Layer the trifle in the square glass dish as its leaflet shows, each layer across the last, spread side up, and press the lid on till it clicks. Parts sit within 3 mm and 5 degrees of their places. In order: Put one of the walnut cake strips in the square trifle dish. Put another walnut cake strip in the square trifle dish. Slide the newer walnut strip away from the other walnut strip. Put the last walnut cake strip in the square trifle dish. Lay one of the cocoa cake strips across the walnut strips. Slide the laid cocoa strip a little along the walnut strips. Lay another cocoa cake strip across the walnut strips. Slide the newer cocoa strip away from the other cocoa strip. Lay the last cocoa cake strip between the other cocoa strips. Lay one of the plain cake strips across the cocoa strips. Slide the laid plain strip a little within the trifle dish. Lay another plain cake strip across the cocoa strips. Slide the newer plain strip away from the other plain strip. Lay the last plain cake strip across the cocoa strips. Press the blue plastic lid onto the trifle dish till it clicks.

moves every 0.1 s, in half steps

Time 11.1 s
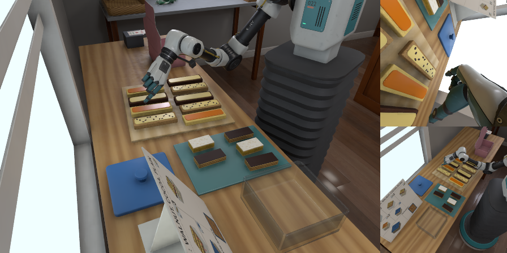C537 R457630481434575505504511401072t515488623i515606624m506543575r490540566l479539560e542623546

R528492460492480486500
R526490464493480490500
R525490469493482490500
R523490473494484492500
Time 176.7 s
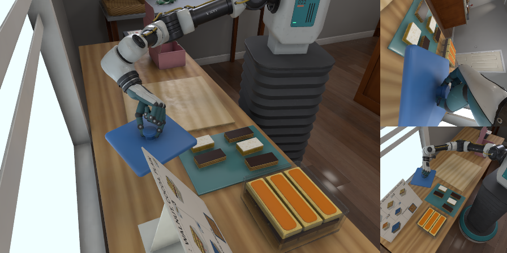C537 R471620407497580440600500495014t515525624i515563626m507544564r490541557l478542551e479576507

R583478518500466500500t501516496i503483494r499501499
R602484497502474499500
R607494481502486499500
R611500468500496500500
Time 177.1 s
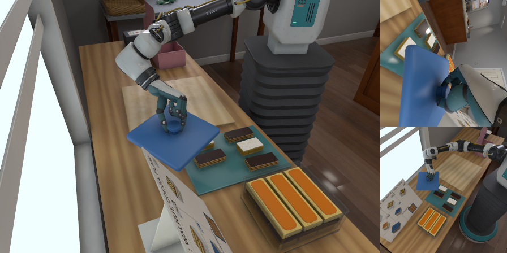C537 R489618407507581441599500513014t515525624i515563625m507545563r490542556l478542551e480578506

R609504459500504500500
R606506455499508498500
R605508450499510498500
R602508450500512500500
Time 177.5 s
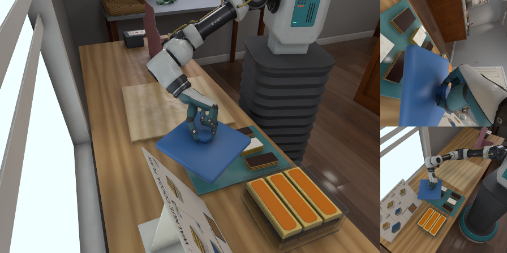C537 R511620398505581441600500509014t515525624i515563625m507545563r490542556l478542551e490595499

R602508450500512500500
R605510450498514501500
R603510451498514501500
R602508450498512501500
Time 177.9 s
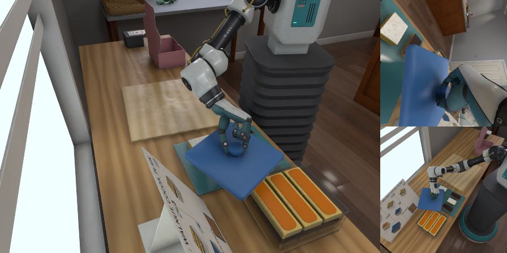C537 R531623387499581441600500499014t515525624i515563625m507545563r490542556l478542551e511612486

R604508449500512500500
R605510450500512500500
R603510451498512501500
R600508454498512501500
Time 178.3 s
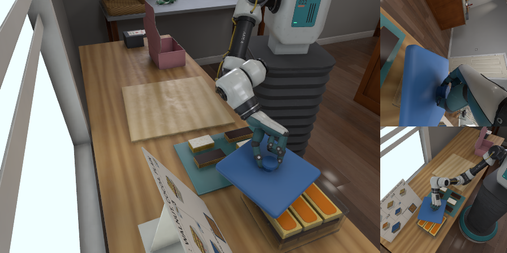C537 R552625376495581441600500491014t515525624i515563625m507545563r490542556l478542551e539618475

R596508455498512501500
R577506463498510501500
R554502475498508501500
R527498490t502516496r500501500
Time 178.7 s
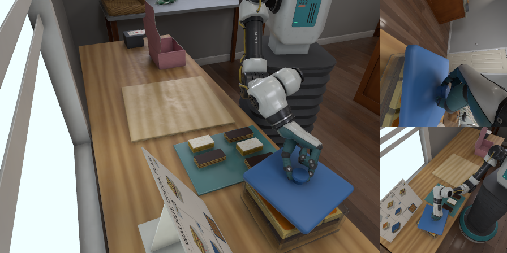C537 R568627368490580441599500484014t515525624i515563625m507545563r490542556l478542551e558617469

R509498498
hold
hold
hold
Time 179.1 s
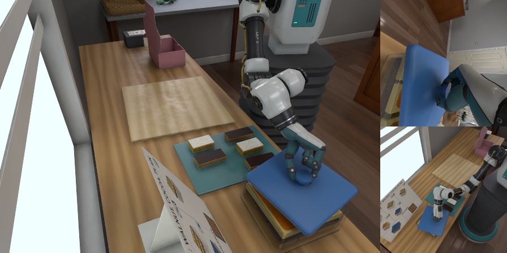C537 R568627368490580441599500484014t516525624i515563625m507545563r490543556l478542551e559617469

B501503497
B505514486
B511528471
B516540458
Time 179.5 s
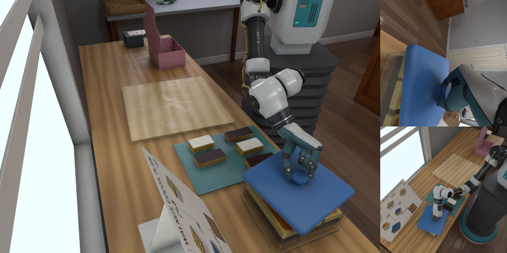C537 R566627368488580442598500479014t516525624i515563625m507545563r490543556l478542551e563617469

B519548450
B521552446
B522552446
B519546452
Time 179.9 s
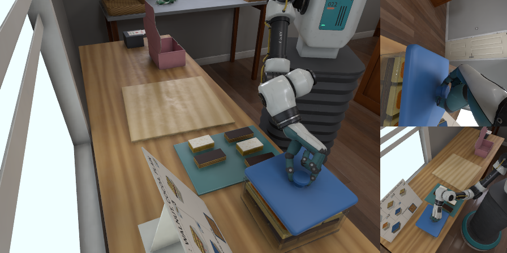C537 R567627366478580444594501465014t516525624i515563625m507545563r490543556l478542551e576617467

B515537461
B509523475
hold
hold
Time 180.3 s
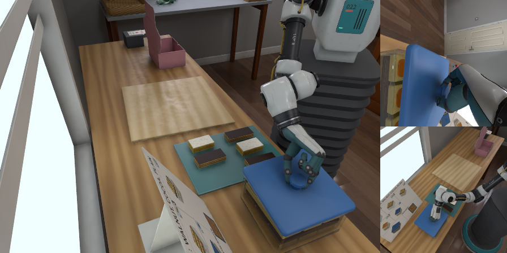C537 R564628365474580446590501457014t516525624i515563625m507545563r490543556l478542551e581617466

hold
hold
hold
hold
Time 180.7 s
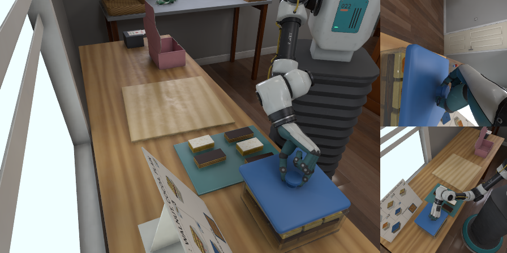C537 R563628366474580446590500457014t516525624i515563625m507545563r490543556l478542551e581617466

hold
hold
hold
hold
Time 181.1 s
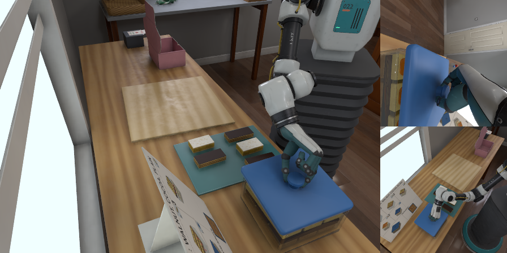C537 R563627366474580446590500457014t516525624i515563625m507545563r490543556l478542551e582617466

R504496502498500501500
R508498501492500503500
R512504503485498503500
R511514505485498503500
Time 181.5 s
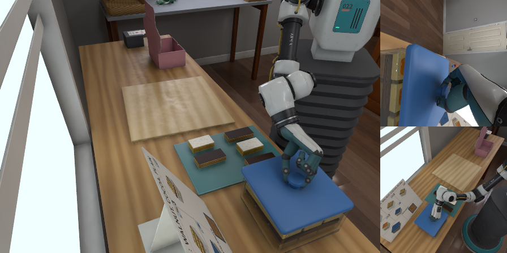C537 R564628366473577442591500458014t516525624i515563625m507545563r490543556l478542551e583619468

R508520504490498503500
R505514504494500502500
hold
hold
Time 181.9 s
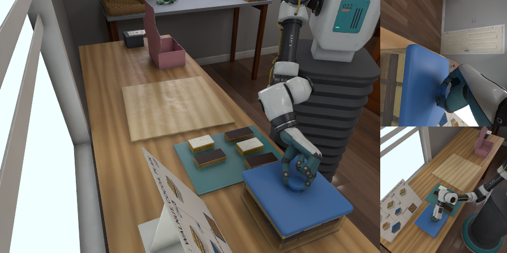C537 R565631366473574438591499458014t516525624i515563625m507545563r490543556l478542551e584621471

hold
R504494499498498501500
hold
R504496499
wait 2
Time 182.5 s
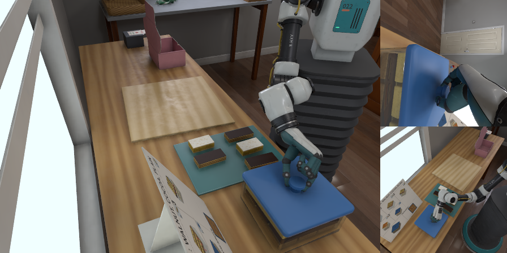C537 R565631365473573438591499459014t516525624i515563625m507545563r490543556l478542551e584621471

hold
R502494503
hold
R502496503
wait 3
R502498503
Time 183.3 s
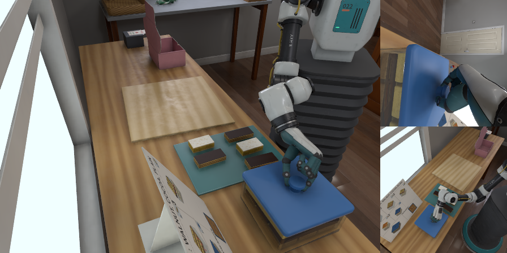C537 R565631366473573438591499459014t516525624i515563625m507545563r490543556l478542551e584621471

R502504503
R503510500
R503512500
R504510502t503516496i502484495
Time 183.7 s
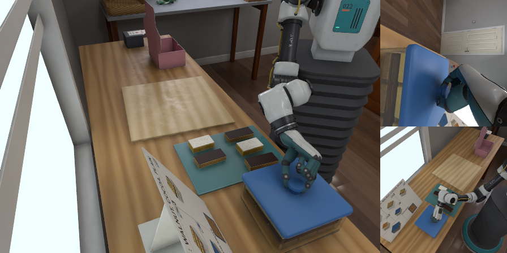C537 R565633366473573438591499459014t516525624i515563625m507545563r490543556l478542551e584622472

R502510503
R504510502
R504516502
R503520500
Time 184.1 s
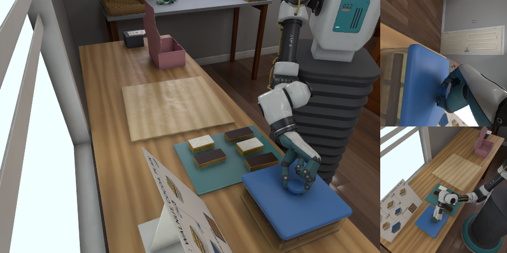C537 R565635366472573437591499459014t515525624i515563625m507545563r490543556l478542551e584622472

R503522500
R503524500
R503526500
R503528500t502515496i503483494
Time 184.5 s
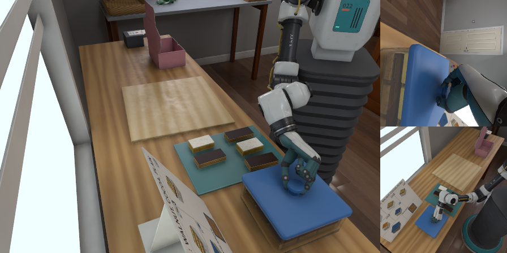C537 R565635366472572436591498458014t514525624i515563625m507545563r490543556l478542551e584622473

R503528500
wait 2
Rt502512498i502488496
R502522499t501504499i501496499
R502520499t500499500i500501500
R503518500t500496500i500503500
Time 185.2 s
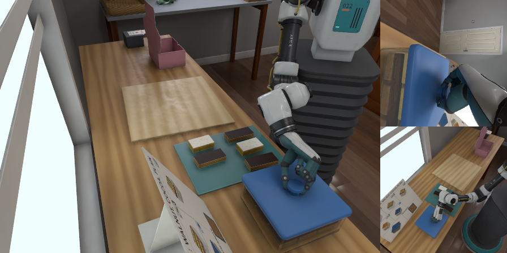C537 R565635366473572436591498458015t514524623i515563625m507545563r490543556l478542551e584622473

R503514500t500495500i500506500
R503512500t501482500i500523500m500499505r500499502l501498502
R503508500t501478501i500528500m500499504r500498506l500499503
R503502500t503478500i501529500m499498508r500498506l501498506
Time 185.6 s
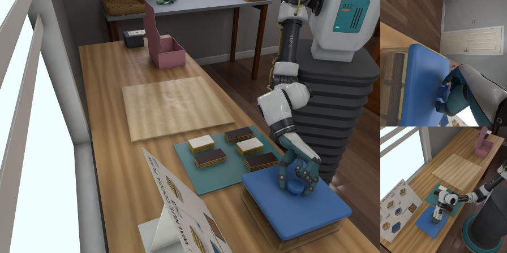C537 R565635366473573437591498459035t512511624i514578625m507544566r490541559l478540553e584622473

R503488500t504485500i502519499m499500506r500500502l500499504
R501468502t505491499m499500506r500500502l500500503
R495440504t502504501i500495501r500500504l500500503
R488422507t499507501i499490502m500500502
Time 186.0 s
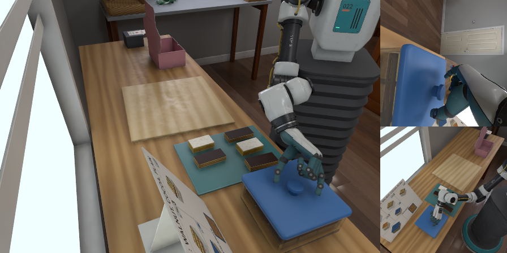C537 R565632366473573438591499459058t516497623i516597624m506543573r490541563l478540557e583621471

R470416510t499508501i499490501
R452420516t499505500i499494500
R440426517t500504500i500497500
R440432517t500504500
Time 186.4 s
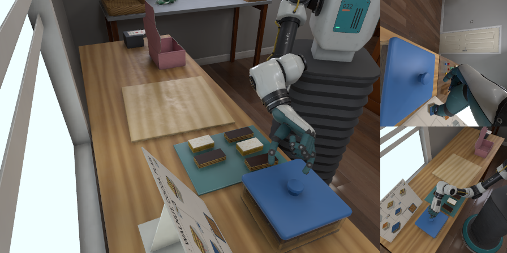C537 R556614368473573438591499459043t515506624i515585625m506543574r490541566l478539560e573616468

R455446513t500505500i500494500
R470462510t501511500i501488500m500500497r500500497l501500498
R488480507t500502500i500498500m501500500r500499500l501500500
R500490503t500498500i500506500m500500501r500500501
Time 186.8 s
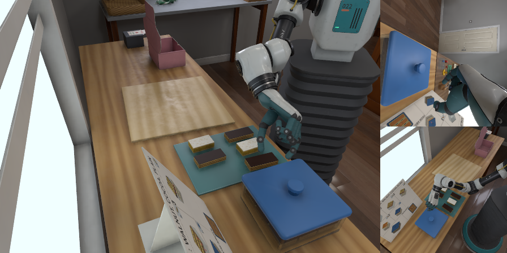C537 R548606370473573438591499459031t515514625i515576625m506543573r490540564l479539559e565612468

hold
Ri500504500
R501498502
hold
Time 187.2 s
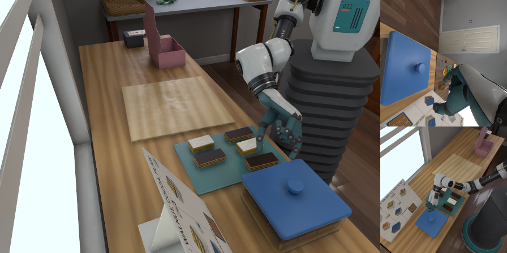C537 R548606370473573438591499459039t515510625i515584625m506543574r490540566l479539560e565612468

hold
R501498502
hold
hold
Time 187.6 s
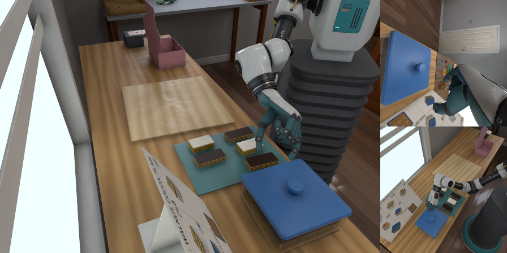C537 R548606370473573438591499459039t515510625i515584625m506543574r490540566l479539560e564612468

hold
hold
hold
hold
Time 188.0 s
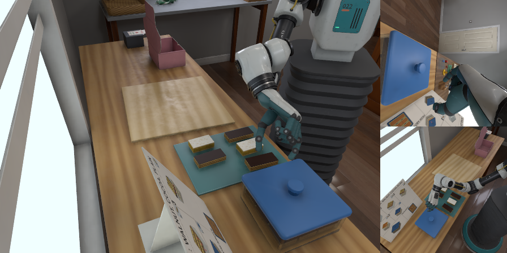C537 R548606370473573438591499459039t515510625i515584625m506543574r490540566l479539560e564612468

done
